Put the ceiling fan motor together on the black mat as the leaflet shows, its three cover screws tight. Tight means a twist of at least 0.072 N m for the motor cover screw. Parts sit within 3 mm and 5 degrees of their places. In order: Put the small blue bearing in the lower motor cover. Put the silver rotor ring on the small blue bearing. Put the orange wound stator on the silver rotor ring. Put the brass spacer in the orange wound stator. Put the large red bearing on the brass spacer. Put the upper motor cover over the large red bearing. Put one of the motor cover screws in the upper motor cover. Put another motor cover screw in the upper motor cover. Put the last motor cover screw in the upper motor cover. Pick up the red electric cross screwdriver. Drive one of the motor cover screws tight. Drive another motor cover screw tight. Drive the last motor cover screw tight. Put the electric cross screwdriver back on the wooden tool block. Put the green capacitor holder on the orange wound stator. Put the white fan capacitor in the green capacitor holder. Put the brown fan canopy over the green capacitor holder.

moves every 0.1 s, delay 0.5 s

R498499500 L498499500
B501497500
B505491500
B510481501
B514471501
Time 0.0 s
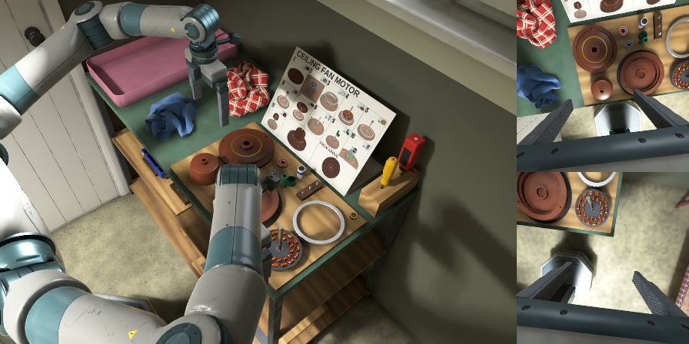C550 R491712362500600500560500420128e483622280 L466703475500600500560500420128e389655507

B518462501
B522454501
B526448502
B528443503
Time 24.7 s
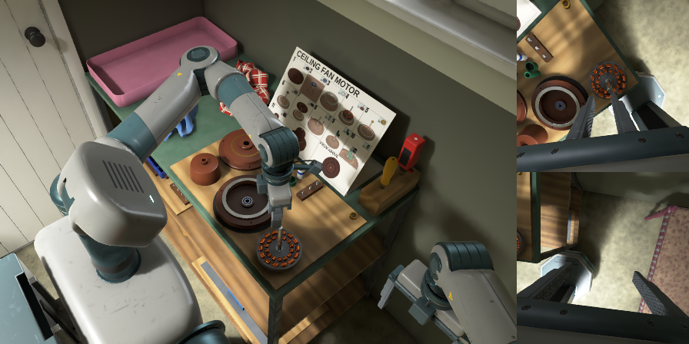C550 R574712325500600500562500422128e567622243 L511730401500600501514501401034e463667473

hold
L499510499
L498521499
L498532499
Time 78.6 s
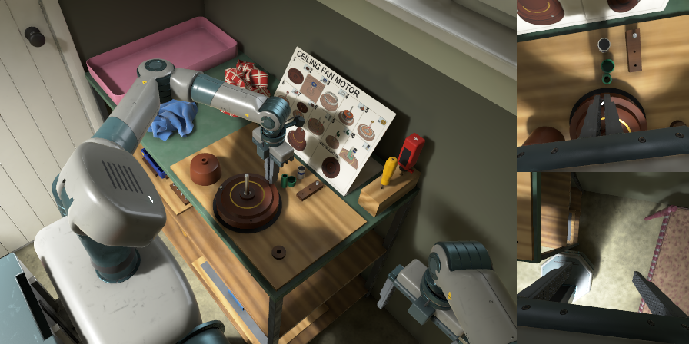C550 R573711325500600500562500422128e567622243 L509755455500600500562500422008e429684485

L499497499
L499495499
L499491499
L499490499
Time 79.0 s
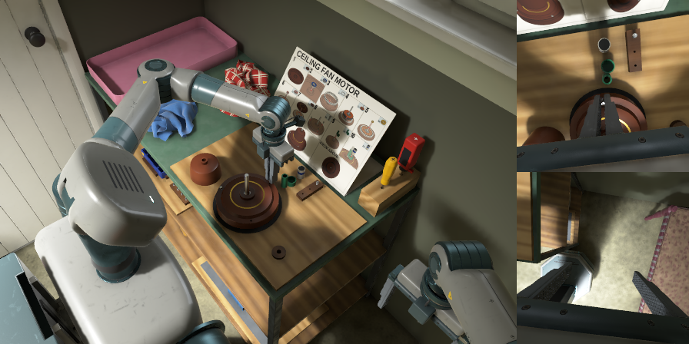C550 R574712325500600500562500422128e567622243 L509755456500600500562500422008e429684485

L499491500
L499494500
hold
hold
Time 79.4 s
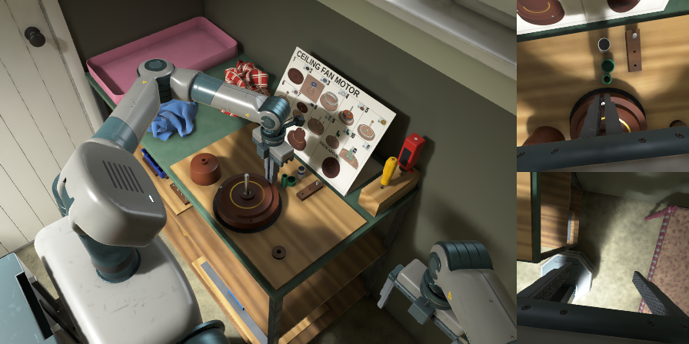C550 R574712325500600500562500422128e567622243 L509754455500600500562500422008e429684485

hold
L499500499497500502500
L499501499495500504500
L499502499491500506500
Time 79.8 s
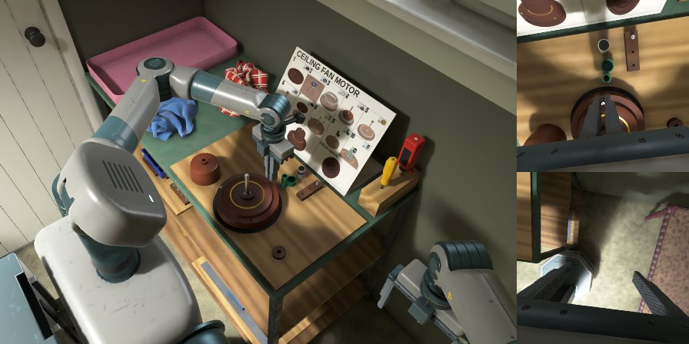C550 R574712325500600500562500422128e567622243 L509752455500600500562500421008e429683485

L499502499490500507500
L499502499491500506500
L499501500494500504500
L499500500496500503500
L499499500497500502500
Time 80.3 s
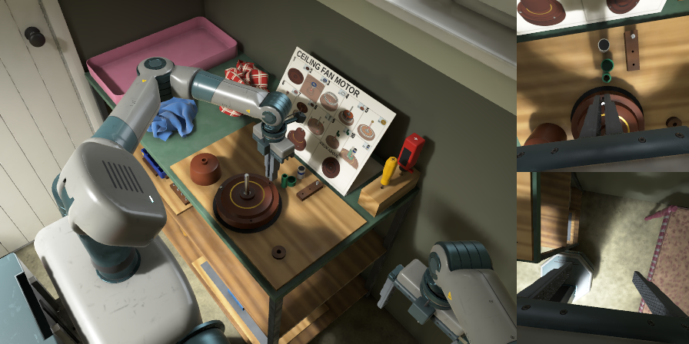C550 R574712325500600500562500422128e567622243 L509752455498600498562499422008e430683485

hold
hold
L499500499
hold
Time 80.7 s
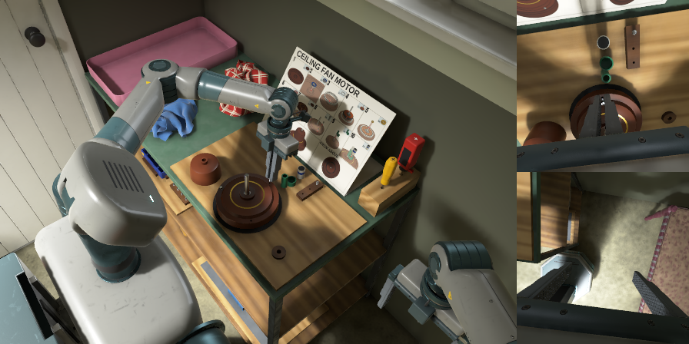C550 R574712325500600500562500422128e567622243 L509753455491599487562496422008e432684484

hold
hold
hold
L499502500
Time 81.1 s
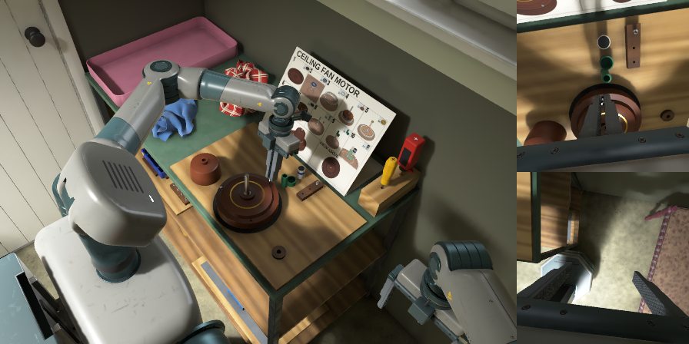C550 R574712325500600500562500422128e567622243 L509753455489598485562495422008e433685484

L499504500
L499506500
L499506500
L499507499
L499507499
L499506499
hold
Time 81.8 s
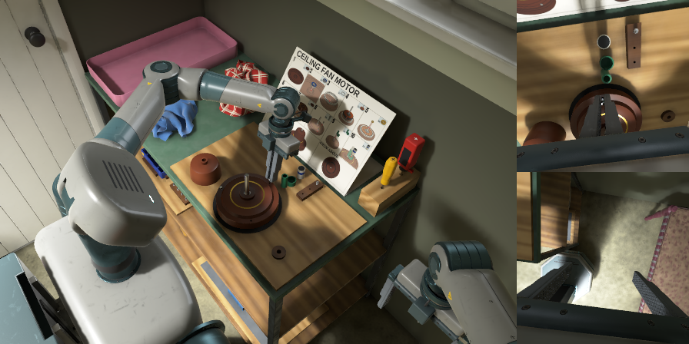C550 R574712325500600500562500422128e567622243 L509754455489598485562495422008e433685484

hold
hold
L499499500499500500510
L499499500499500500508
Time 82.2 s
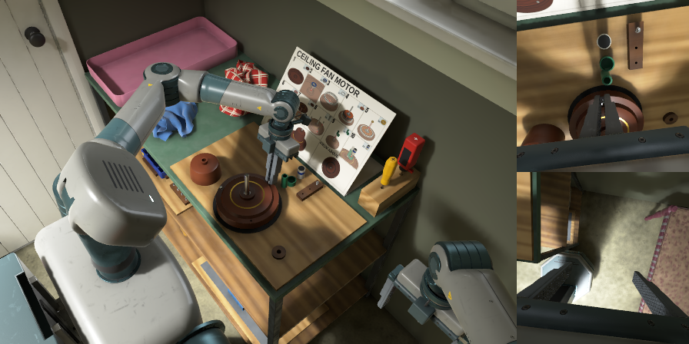C550 R574712325500600500562500422128e567622243 L509756455489598485562495422008e433686484

hold
hold
hold
hold
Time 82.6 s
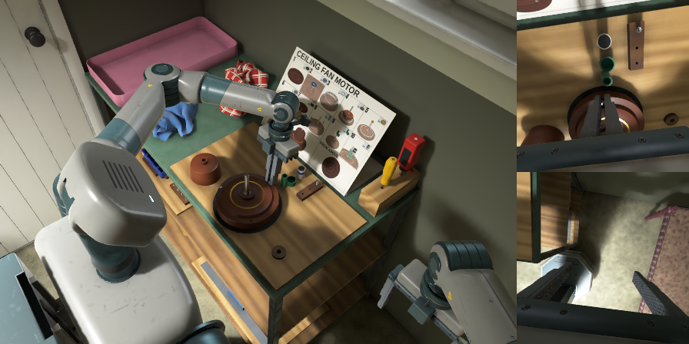C550 R574712325500600500562500422128e567622243 L509757455489598485562495422009e433687484

L502489500501499500500
L508480500502498499504
L523476500504495498500
L538481500505491497500
L552491501507488496500
L560501502508486495500
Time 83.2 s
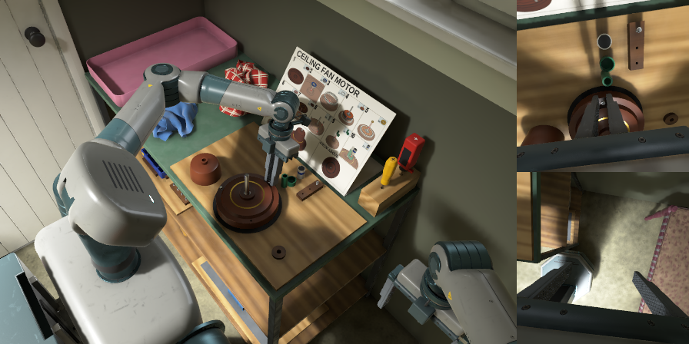C550 R574712325500600500562500422128e567622243 L509757455489598484562494422016e433687484

L562510502509486495500e550500482
L559516502508486496500
L547517501507488496500
L533516501506491497500
